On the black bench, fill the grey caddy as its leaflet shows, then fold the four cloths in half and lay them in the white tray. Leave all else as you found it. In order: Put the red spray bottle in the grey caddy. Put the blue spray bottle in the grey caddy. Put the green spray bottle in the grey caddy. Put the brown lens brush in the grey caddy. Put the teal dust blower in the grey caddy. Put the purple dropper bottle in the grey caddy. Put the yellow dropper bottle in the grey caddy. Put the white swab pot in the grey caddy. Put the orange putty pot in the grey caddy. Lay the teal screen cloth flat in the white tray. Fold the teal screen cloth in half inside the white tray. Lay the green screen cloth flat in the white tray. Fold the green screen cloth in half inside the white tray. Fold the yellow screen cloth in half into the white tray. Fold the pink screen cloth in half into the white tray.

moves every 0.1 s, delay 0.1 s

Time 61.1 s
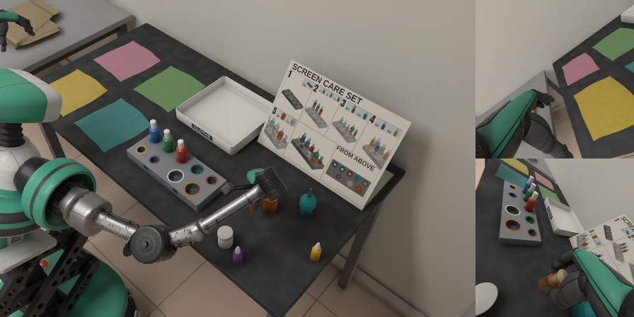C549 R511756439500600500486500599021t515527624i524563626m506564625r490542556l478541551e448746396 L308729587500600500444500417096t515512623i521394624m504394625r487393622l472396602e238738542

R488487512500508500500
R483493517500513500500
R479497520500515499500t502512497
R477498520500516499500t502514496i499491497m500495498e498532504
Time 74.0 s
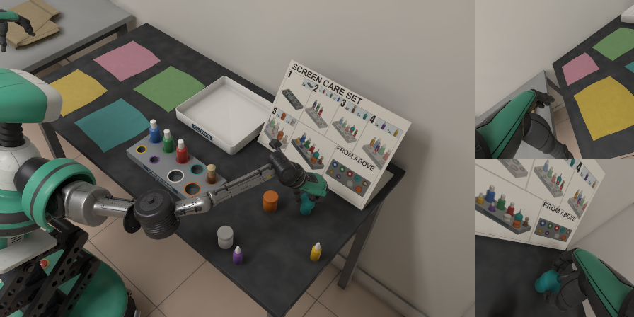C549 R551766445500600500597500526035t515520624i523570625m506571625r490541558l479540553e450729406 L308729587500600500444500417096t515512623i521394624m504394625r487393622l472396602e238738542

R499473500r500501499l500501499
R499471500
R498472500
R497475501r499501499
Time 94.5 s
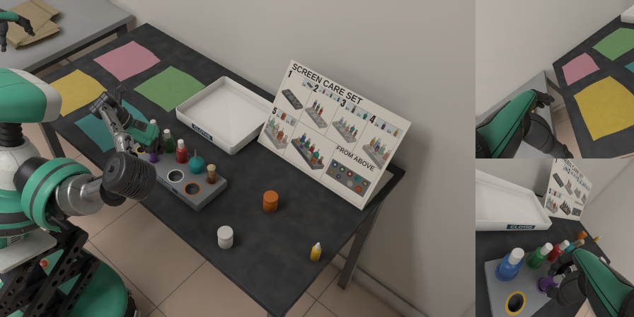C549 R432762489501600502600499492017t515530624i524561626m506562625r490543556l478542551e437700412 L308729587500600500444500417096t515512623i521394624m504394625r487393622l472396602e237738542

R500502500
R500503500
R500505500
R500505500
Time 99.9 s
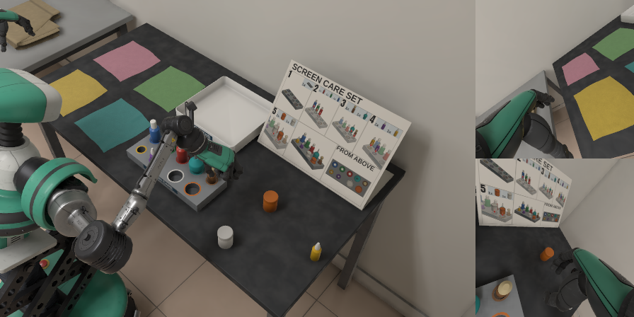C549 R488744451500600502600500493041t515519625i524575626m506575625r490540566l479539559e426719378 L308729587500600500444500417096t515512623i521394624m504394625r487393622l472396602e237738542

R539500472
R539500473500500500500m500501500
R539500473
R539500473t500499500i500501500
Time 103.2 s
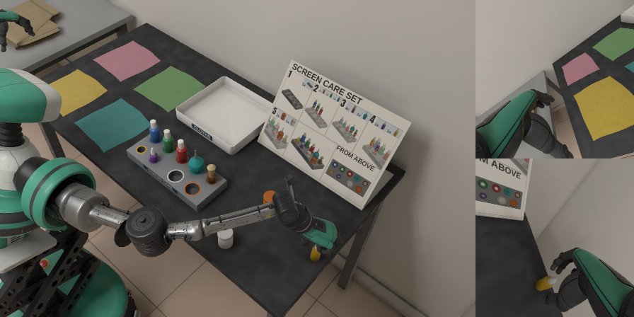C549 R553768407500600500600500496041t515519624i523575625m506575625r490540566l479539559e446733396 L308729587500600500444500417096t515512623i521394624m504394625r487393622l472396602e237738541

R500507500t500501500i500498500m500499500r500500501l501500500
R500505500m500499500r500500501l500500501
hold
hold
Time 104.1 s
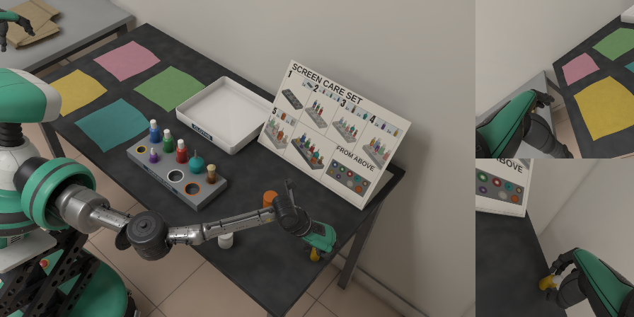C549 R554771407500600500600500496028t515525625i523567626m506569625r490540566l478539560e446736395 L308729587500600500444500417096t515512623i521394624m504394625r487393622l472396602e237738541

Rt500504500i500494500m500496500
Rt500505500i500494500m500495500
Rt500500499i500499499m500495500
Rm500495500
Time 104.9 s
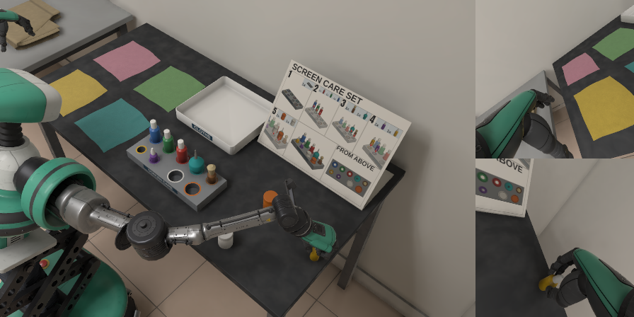C549 R554771407500600500600500496018t515529624i524561626m506563625r490540565l479539559e446736395 L308729587500600500444500417096t515512623i521394624m504394625r487393622l472396602e237738541

Rm500495498r500500497
Ri499492498r500500497l501500497
Rt502512497i498492498r500500497
Rr500500497l500500498
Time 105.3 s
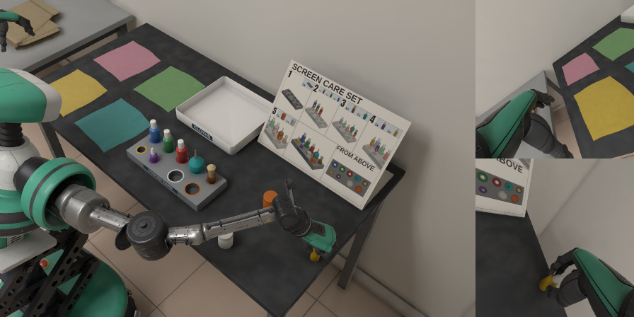C549 R554771407500600500600500496017t514529624i525561626m506563625r490540561l479539556e446736395 L308729587500600500444500417096t515512623i521394624m504394625r487393622l472396602e237738541

Rt503512497r500500497l500500498
R499497500l500500498
R499491500t503513496i499491497r500501498l500501498
R500483499
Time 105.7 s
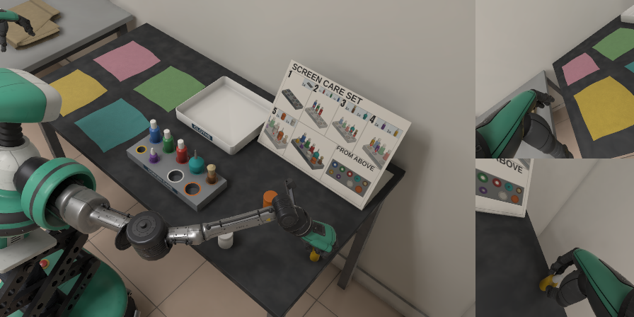C549 R553770407500600500600500496018t515529624i524561626m506563625r490540558l479540553e446735395 L308729587500600500444500417096t515512623i521394624m504394625r487393622l472396602e237738541

R500475500i498491497l500501499
R499471501t502514496r499501499l500501499
R499469501
R500470500m500495498r500501499l500501499
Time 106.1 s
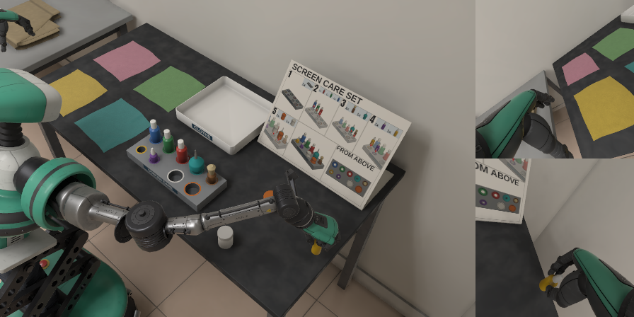C549 R553760407500600500600500496017t515529624i524561626m506563625r490541557l478541552e447729398 L308729587500600500444500417096t515512623i521394624m504394625r487393622l472396602e237738541

R500470500t503515496r500502499
R498472502i498490496
R496474503
R491481504
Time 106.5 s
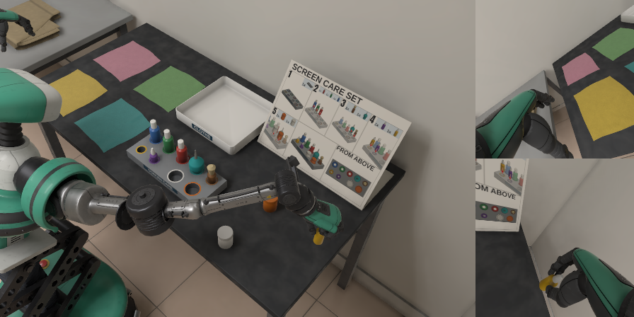C549 R553748407500600500600500496017t515529624i524561626m506563625r490543556l478542551e447722404 L308729587500600500444500417096t515512623i521394624m504394625r487393622l472396602e237738541

R485488508
R481495511
R478497513
R475498516500501500500e490513475
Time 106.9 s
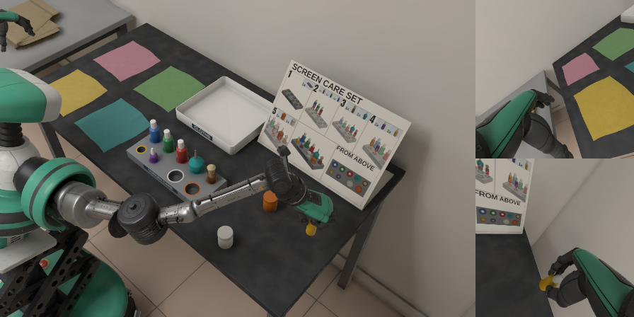C549 R547743411500600500600500496017t515529624i523561625m506563625r490543556l478542551e444722398 L308729587500600500444500417096t515512623i521394624m504394625r487393622l472396602e237738541

R472499519e487507477
R468501521e485501479
R463501524e483497480
R460501526500501502500e482494482
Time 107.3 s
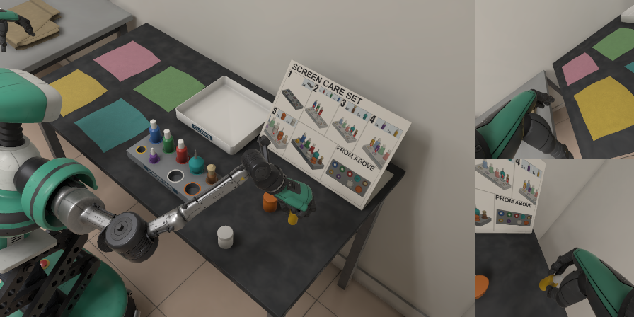C549 R535743420501600500600499496017t515529624i523561625m506563625r490543556l478542551e439725388 L308729587500600500444500417096t515512623i521394624m504394625r487393622l472396602e237738542

R459501526
R459501526500501501500
R460501528
R460500528
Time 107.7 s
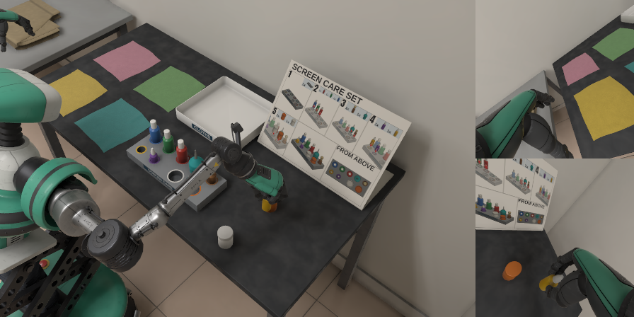C549 R517743432501600500600499495017t515529624i523561625m506563625r490543556l478542551e431722380 L308729587500600500444500417096t515512623i521394624m504394625r487393622l472396602e237738541

R460500528
R460500528
R460500528500501501500
R459500529e497493502
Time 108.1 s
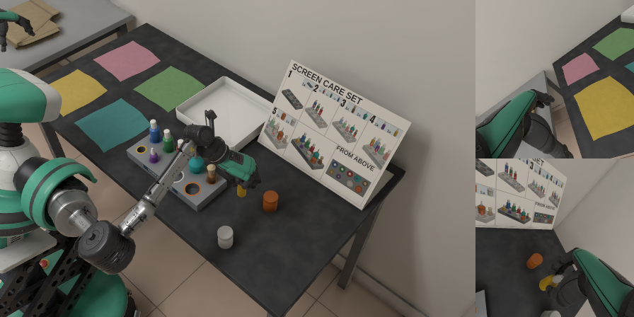C549 R500743444501600500600499495017t515529624i523561625m506563625r490543556l478542551e427720378 L308729587500600500444500417096t515512623i521394624m504394625r487393622l472396602e237738541

R459500529e497488504
R460500529e500488506
R460499529
R460500529500500501500
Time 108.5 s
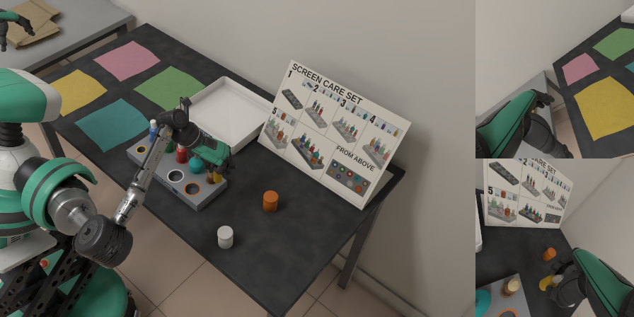C549 R483743456501600500600499494017t515529624i523561625m506563625r490543556l478542551e426716379 L308729587500600500444500417096t515512623i521394624m504394625r487393622l472396602e237738542

R460500529
R460500529500501501500
R460500529e502479518
R459500529e497473520
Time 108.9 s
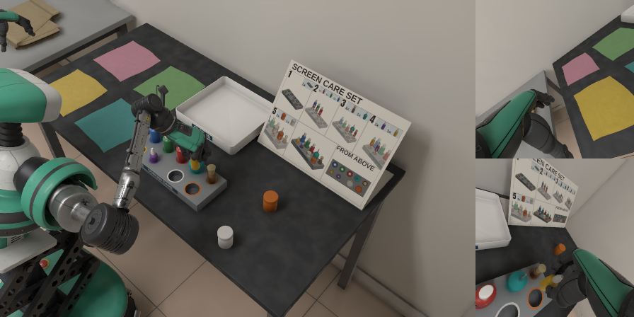C549 R466743468501600500600499493017t515529624i523561625m506563625r490543556l478542551e429712385 L308729587500600500444500417096t515512623i521394624m504394625r487393622l472396602e237738541

R459500529e494470523
R459500530e491468525
R460500530501500501500e493471529
R459500530e493474531
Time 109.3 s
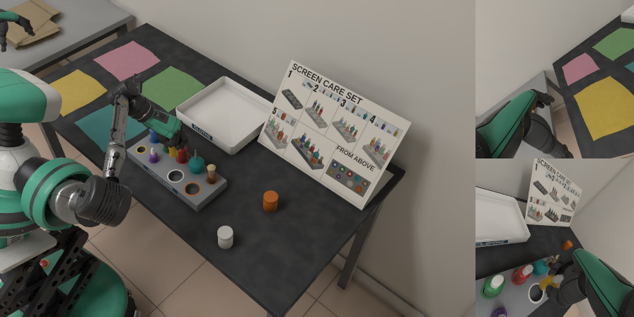C549 R451743478501600499600499492017t515529624i523561625m506562625r490543556l478542551e426700394 L308729587500600500444500417096t515512623i521394624m504394625r487393622l472396602e237738542

R459500530e493476533
R459501530500500501500e495480536
R459500530e502487540
R462503528e507493539
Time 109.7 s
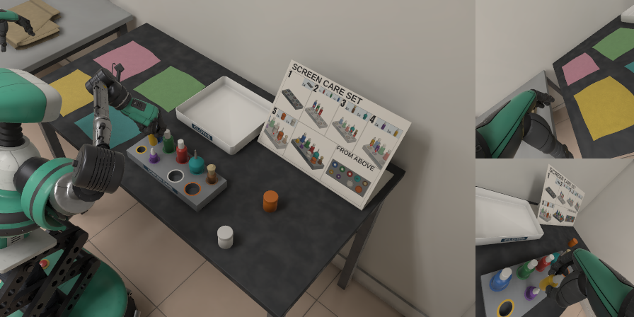C549 R434743490502600499600498491017t515529624i523561625m506562625r490543556l478542551e423689408 L308729587500600500444500417096t515512623i521394624m504394625r487393622l472396602e237738542

R470507522e508496534
R479512515e506499525
R488515508e507502516
R495518504e512508511
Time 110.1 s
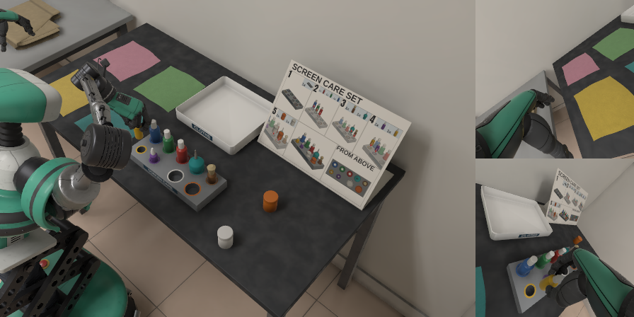C549 R421746499501600499600499491017t515529624i523561625m506562625r490543556l478542551e425686422 L308729587500600500444500417096t515512623i521394624m504394625r487393622l472396602e237738542

R499520502e514509509
R500521500i499489496m500496499e510507507
R500520500
R500519500
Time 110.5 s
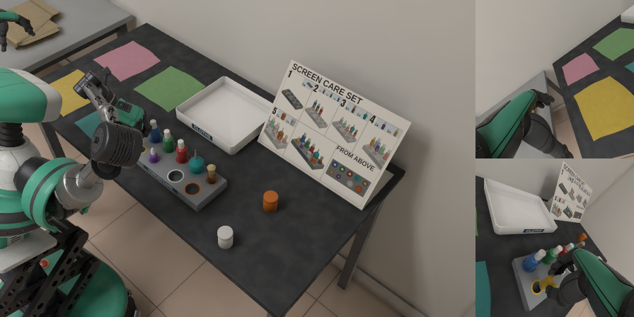C549 R420755500500600499600500491017t515529624i524561625m506563625r490543556l478542551e429689426 L308729587500600500444500417096t515512623i521394624m504394625r487393622l472396602e237738542

R500515500e507505505
R500509500e508506504
hold
hold
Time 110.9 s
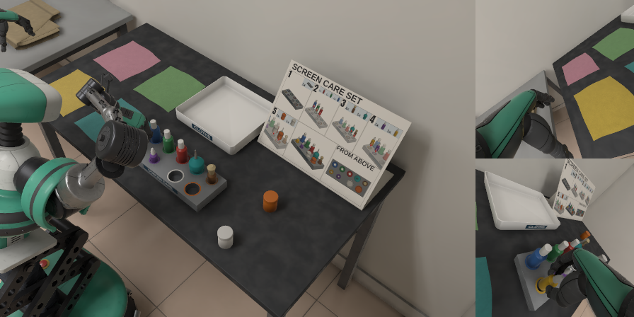C549 R420761500500600499600500491017t515529624i525560625m507563625r490543556l478542551e432691429 L308729587500600500444500417096t515512623i521394624m504394625r487393622l472396602e237738542

hold
R500501499
R500503499
R500504499
R500504500
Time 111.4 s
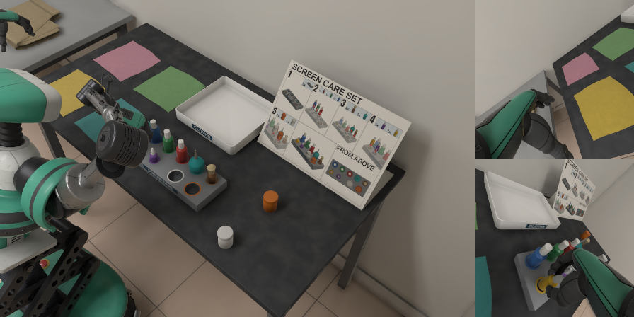C549 R420761500500600499600500491017t515529624i525560625m507563625r490543556l478542551e432691429 L308729587500600500444500417096t515512623i521394624m504394625r487393622l472396602e237738542

R500504500t504515496
R500505500
R500506500
R500506500
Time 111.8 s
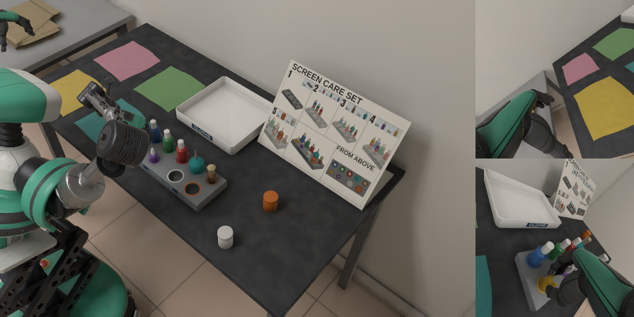C549 R420763500500600499600500491017t516529624i525560625m507562625r490543556l478542551e432692430 L308729587500600500444500417096t515512623i521394624m504394625r487393622l472396602e237738542

R500506500e504504503
R500507500e507507504
R500506500e508508504
R500504500e507506503
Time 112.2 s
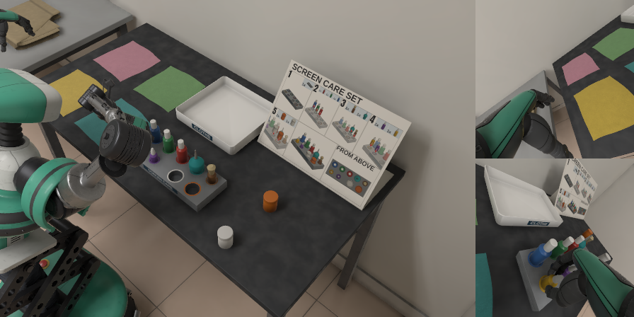C549 R420766500500600499600500491017t516529624i525560625m507562625r490543556l478542551e434693431 L308729587500600500444500417096t515512623i521394624m504394625r487393622l472396602e237738542

R500502499e505504501
R500501499
hold
hold
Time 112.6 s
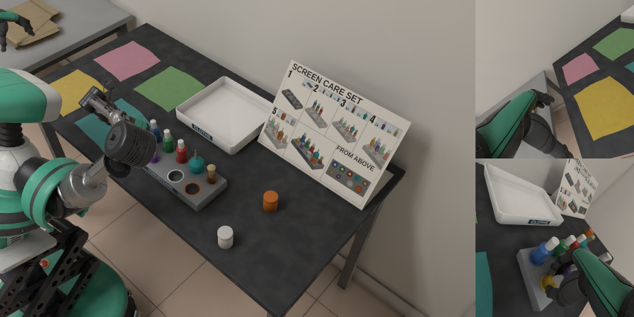C549 R420768500500600499600500491017t516529624i525560625m507562625r490543556l478542551e436695432 L308729587500600500444500417096t515512623i521394624m504394625r487393622l472396602e237738542

Rt502511497i498492497m500497499
Rt501504499i499497499m500499499
Rt500499500i500501500m500501500
Rt500499500i500501500m500501500
Rt500498500i500502500m500502500
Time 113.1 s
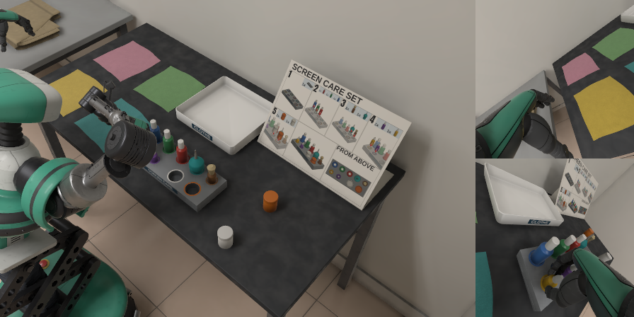C549 R420768500500600499600500491020t516528624i525562625m507563625r490543556l478542551e436695432 L308729587500600500444500417096t515512623i521394624m504394625r487393622l472396602e237738542

Rt500498500i500502500m500503500
Rt500495500i500507500m500506500r500499501l500499501
Rt500495500i500509500m500507500r500499502
Ri499507500r500498506l501498505
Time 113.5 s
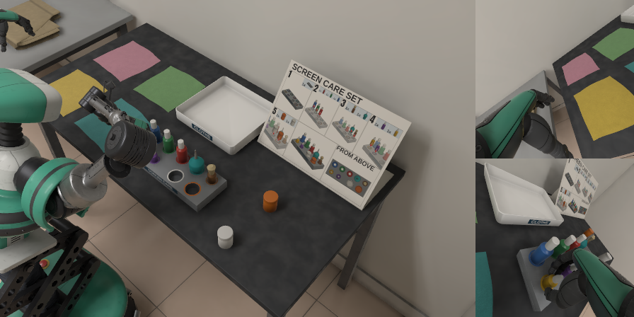C549 R420768500500600499600500491026t515525624i525565625m507567625r490543556l478542551e436695432 L308729587500600500444500417096t515512623i521394624m504394625r487393622l472396602e237738542

Rr500499504l501499503
Rl501499506
Rr500498503
Rr500498503l500499504
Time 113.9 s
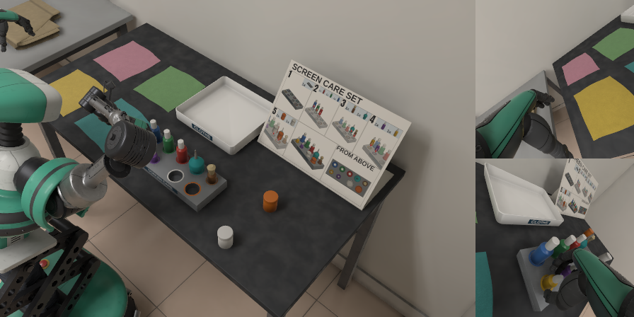C549 R420768500500600499600500491035t515521624i524572625m507572625r490541561l479539557e436695432 L308729587500600500444500417096t515512623i521394624m504394625r487393622l472396602e237738542

Rr500499503l500500502
hold
R500499500r500501501
R500493500r500501501
R499485500r500501501
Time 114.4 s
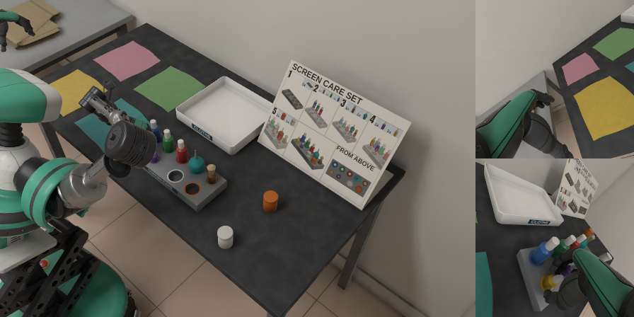C549 R420768500500600499600500491036t515521624i524572625m507572625r490539565l478539560e436695432 L308729587500600500444500417096t515512623i521394624m504394625r487393622l472396602e237738542

R499475499
R499468499
R500465499
R500466499
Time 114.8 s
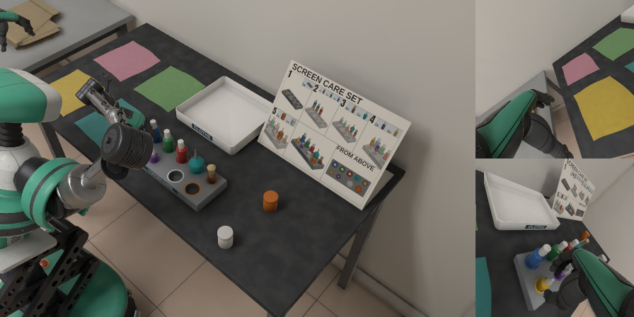C549 R420758500500600500600500491036t515521624i524572625m507572625r490540566l479539560e434693429 L308729587500600500444500417096t515512623i521394624m504394625r487393622l472396602e237738542

R504470495e499500489
R510476488500501500500t500498500i500502500m500502501e504506484
R520486477500503500500e505510471
R528495467500504500500t500498500i500503500m500503500e501511459
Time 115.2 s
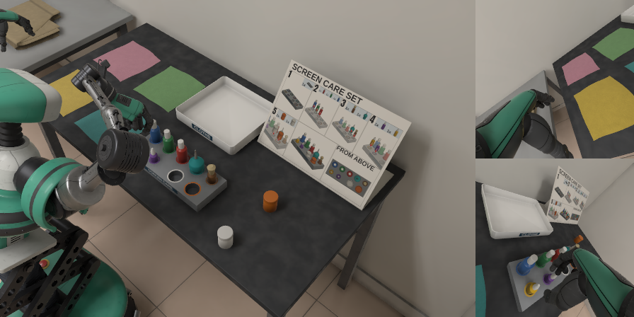C549 R421746499500600500600500491036t515521624i524572625m507572625r490540566l479539560e433693423 L308729587500600500444500417096t515512623i521394624m504394625r487393622l472396602e237738542

R531499463500504500500t500498500e497513453
R531500462500504500500t500498500i500502500m500502500e494515454
R532500462500504499500t500498500i500502500m500502500e493518456
R532500462499505499500t500498500i500502500m500502500e491519458
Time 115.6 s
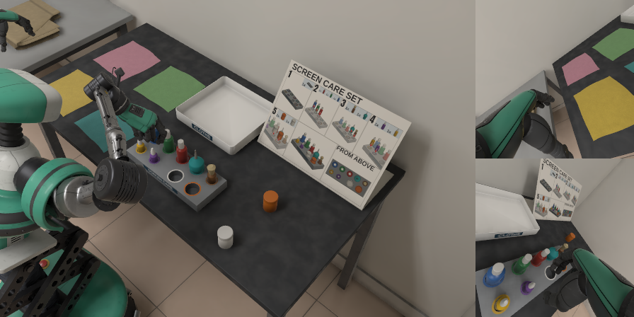C549 R435744483499600500599501485042t515519624i524575625m507575625r490540566l479539560e433699405 L308729587500600500444500417096t515512623i521394624m504394625r487393622l472396602e237738542

R532500461499505499500t500497500i500502500m500503500e488519461
R532500462499504500500i500502500e483517463
R532500462499504500500t500497500i500503500m500503500e474510465
R532500461499505499500e466503468
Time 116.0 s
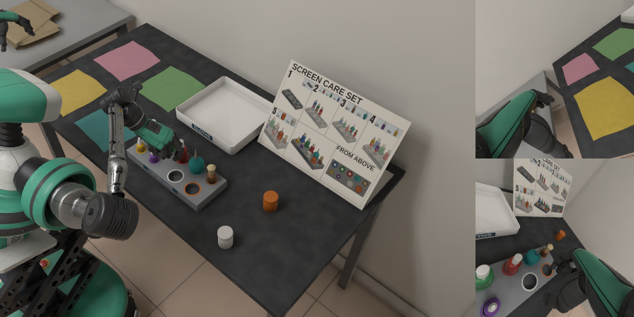C549 R448744468499600500598501480047t515516624i524578625m507578625r490540566l479539560e429708388 L308729587500600500444500417096t515512623i521394624m504394625r487393622l472396602e237738542

R532500461500505499500t500497500i500503500m500503500e469506472
R532499461500505499500e476510477
R532500461499504499500t500497500i500503500m499502500
R532500461499504499500m499502500
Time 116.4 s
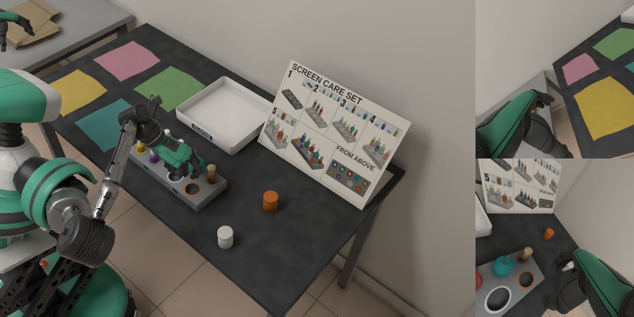C549 R462744452499600501597501474053t515513624i524581625m507581625r490540566l479539560e417712376 L308729587500600500444500417096t515512623i521394624m504394625r487393622l472396602e237738542

R532500462500504499500t500497500i500502500m500503500
R532500461500505499500i500502500
R532500461499505499500t500497500i500503500m500503500
R532500462499504500500
